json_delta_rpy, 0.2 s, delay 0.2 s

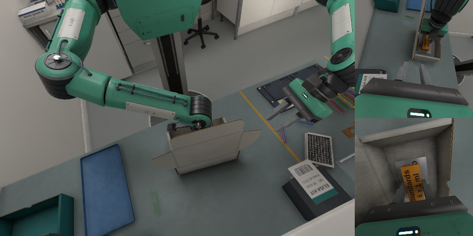R 594 7 56, 0 0 -100, -100 -1 0, 43. L 662 210 208, 1 -64 -77, -100 -2 1, 32. Base. Camera 898 -64 689, -58 1 -81, 22 96 -14

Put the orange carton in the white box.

{"right": {"grip": 0.50}}
